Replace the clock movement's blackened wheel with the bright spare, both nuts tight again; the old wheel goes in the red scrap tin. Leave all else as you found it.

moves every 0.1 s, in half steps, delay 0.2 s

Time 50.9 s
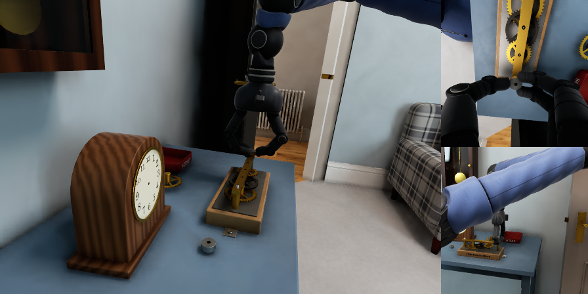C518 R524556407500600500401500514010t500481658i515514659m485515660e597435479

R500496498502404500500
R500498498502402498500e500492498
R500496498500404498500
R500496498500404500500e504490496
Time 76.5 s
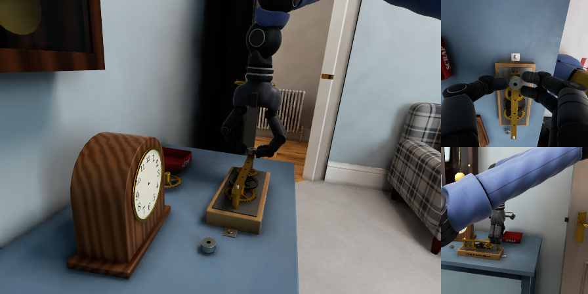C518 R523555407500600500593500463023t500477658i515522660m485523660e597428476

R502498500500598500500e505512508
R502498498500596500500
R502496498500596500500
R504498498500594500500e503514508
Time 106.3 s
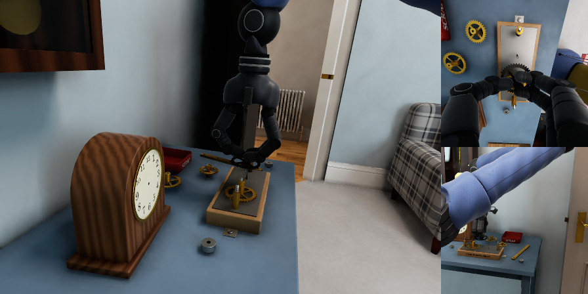C518 R517550385500600500597500475000t500486658i515509659m485509659e579423464

R435492553500552502500e501512508
R428496560500562502500e495520509
R427498564500566500500e491524507
R425498565500568500500e486524504
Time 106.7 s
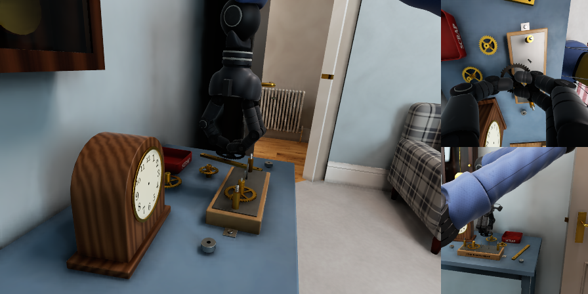C518 R507548394500600500589500454000t500486658i515509659m485509659e580424465

R423496565502570502500e482524500
R426496562502568502500e480524498
R426496562502568502500e475526495
R426500562502568502500e471528493
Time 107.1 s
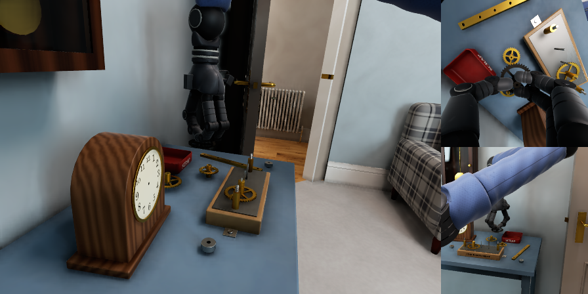C518 R490548408501600499554499416000t500486658i515509659m485509659e577428465

R426508560502566502500e467534492
R435528553502562502500e465542492
R450546542502554502500
R470548523502536502500
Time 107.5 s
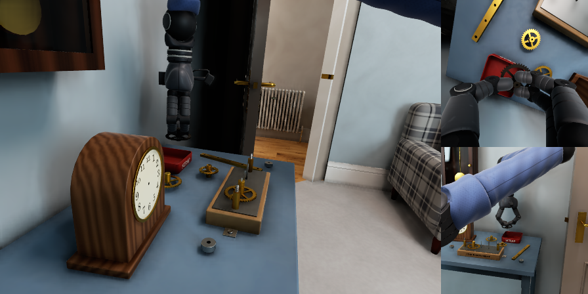C518 R474549422501600499506499400000t500486658i515509659m485509659e571434464

R489540507502516502500
R500522498
hold
hold
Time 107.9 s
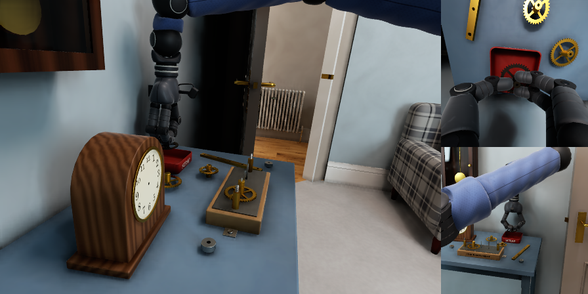C518 R467559429501600499478500403000t500486658i515509659m485509659e566442463

hold
R500516498
R500532498
R502536498
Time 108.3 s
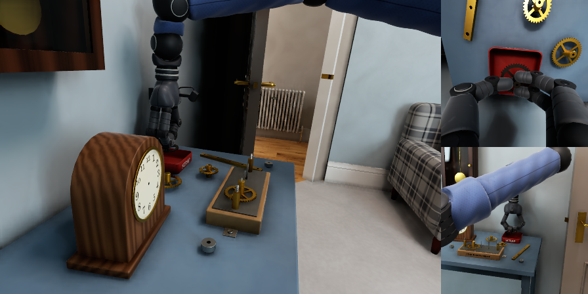C518 R467560429500600500478500403000t500486658i515509659m485509659e566443463

R502528496500500502500
R500518496e494514501
R502512498e494508499
R502504498
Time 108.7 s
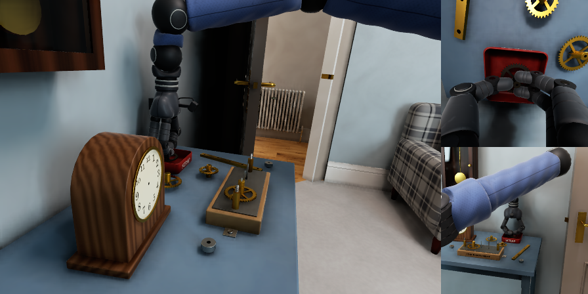C518 R467568429500600500478500403000t500486658i515509659m485509659e565448464

hold
hold
R500498498i500499500
Rt500499500i500501500m500502501
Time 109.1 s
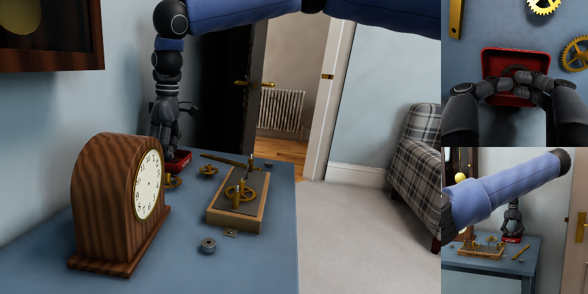C518 R467570429500600500478500403000t500486658i515509659m485509659e565448464

Rt500497501i500505501m500505501
Rt500495501i500508501m500508501
Ri500508501m500507501
Ri500505500
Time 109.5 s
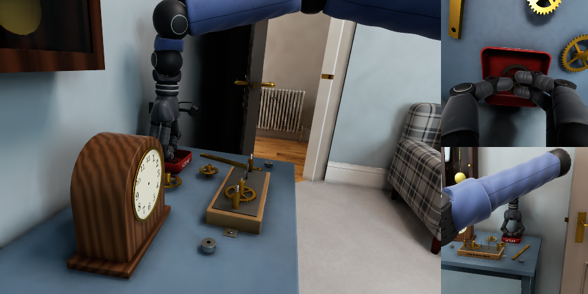C518 R467570429500600500478500403003t500485658i515510660m485511659e565448464

Ri500502500
hold
R502494498
R502476498
R501458494500496500500t500497500i500503500m500503500
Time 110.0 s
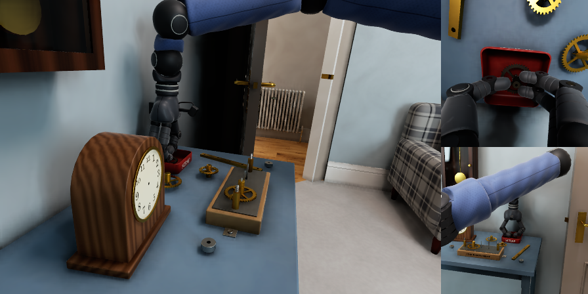C518 R467570429500600500478500403014t500481659i515518660m485517660e565448464

R504450479500476500500
R508454465502452500500
R509472451502432500500e489466477
R510490443500420498500e485470473
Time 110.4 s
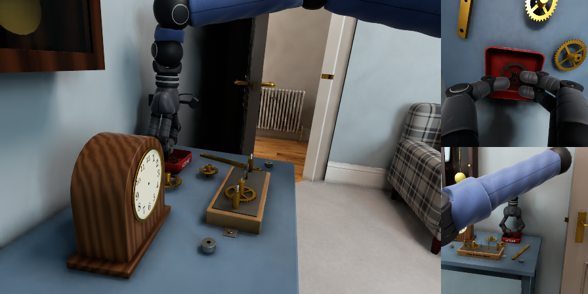C518 R467563427499600500485500401018t500479659i515519660m485519660e566444463

R512498440500416498500e483476474
R512498440500414500500
R512496440500412500500
R512498440502414500500
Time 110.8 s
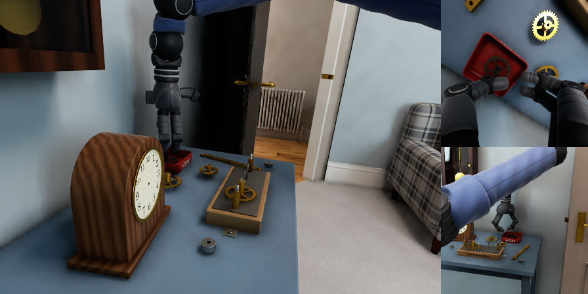C518 R469560416500600500541500409019t500478659i515520660m485520660e564436458

R510498441500414500500e480474468
R510502445500418500500e482476468
R509514457500436500500e483492478
R507522471500462500500
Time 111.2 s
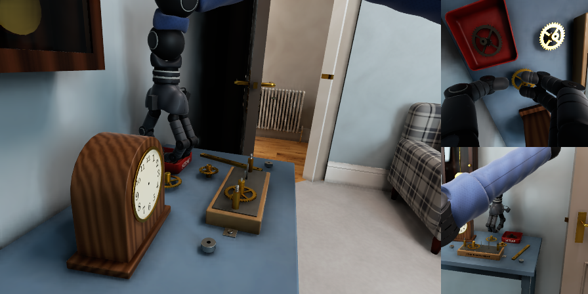C518 R471560404500600500588500453019t500478659i515520660m485520660e560430452

R504516485500484500500
R502504496500496500500
R500496498
hold
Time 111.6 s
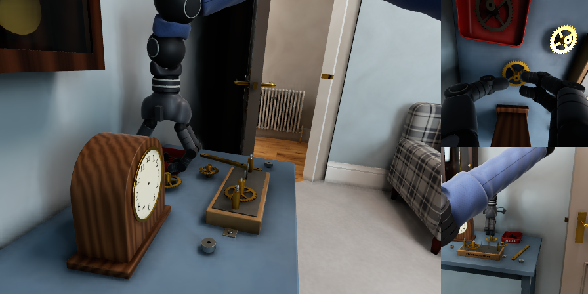C518 R473564397500600501599500485019t500478659i515520660m485520660e557429448

hold
hold
R502514498
R502532498t500502500i500499500m500499500
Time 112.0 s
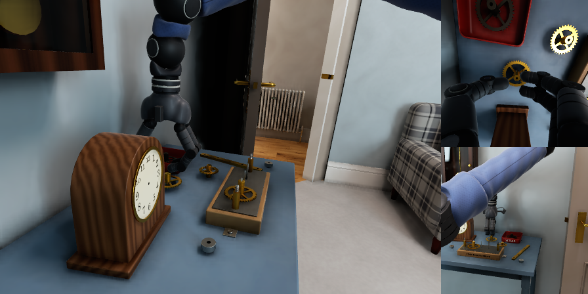C518 R472564397500600500599500485019t500478659i515520660m485520660e557429448

R502534498t500503499i500498499m500498499
R502522498t500502500i500497500
R502510496t500502499i500499499
hold
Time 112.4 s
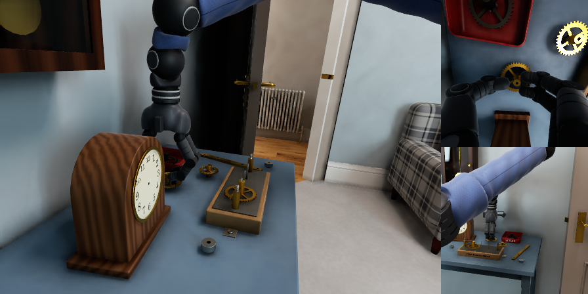C518 R473570397500600500599500485017t500480658i515519660m485519660e556433449

Ri500500499m500499500
Rt500502501i500497501m500497501
Rt500503501i500496501m500496501
Rt500504501i500496501m500495501
Rt500504500i500495500m500495500
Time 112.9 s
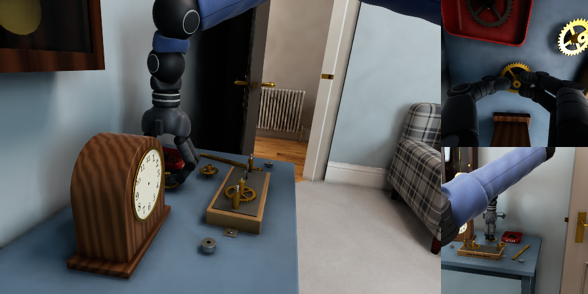C518 R473571397500600500599500485014t500482658i515518659m485518660e555434449

Rt500504500i500495500m500494500
Rt500504500i500495500m500494500
Rt500499500i500494500m500495500
Rt500500499i500499499m500499499
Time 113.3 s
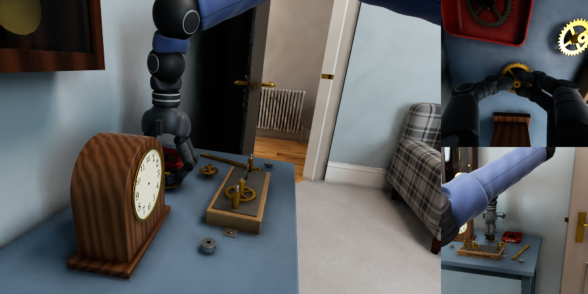C518 R473571397500600500599500485004t500486659i515513660m485512661e555434449

Ri500499498
hold
Rt500503499i500498499m500499499
hold
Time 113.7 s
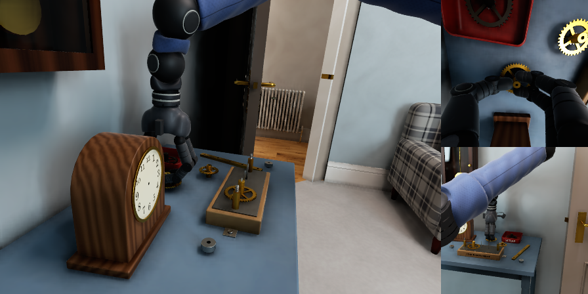C518 R473571397500600500599500485001t500486659i515511660m485509660e555434449

hold
R502484498
R502472498
R500466498
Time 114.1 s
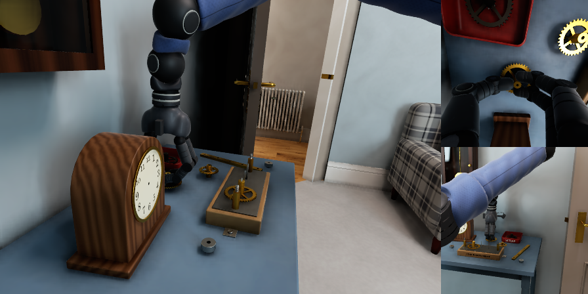C518 R473571397500600500599500485000t500488658i515511660m485509660e555434449

R500468498
R502480498
R502492498
hold
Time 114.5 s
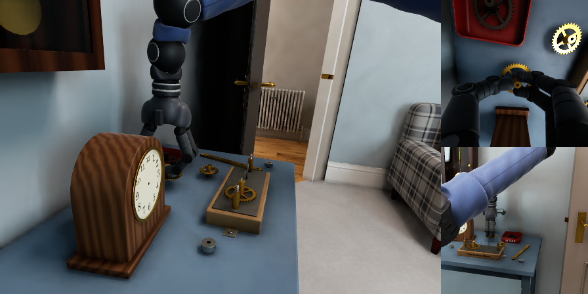C518 R473565397500600500599500485000t500488658i515511660m485508660e557430449

hold
R504476498e504488498
R510452497500502498500e514474498
R529436491500504498500e526464503
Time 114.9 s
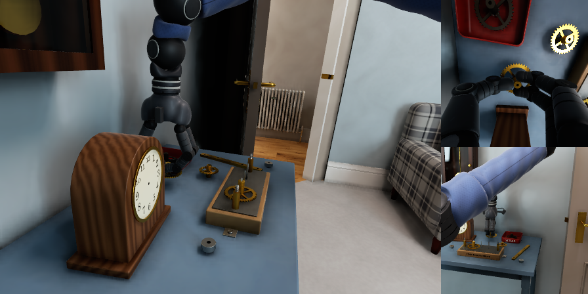C518 R473564397500600500599500485000t500488658i515511660m485508660e557430449

R553434484500504498500
R574448476500506496500
R587470472500506496500
R595488471500506496500e537488526
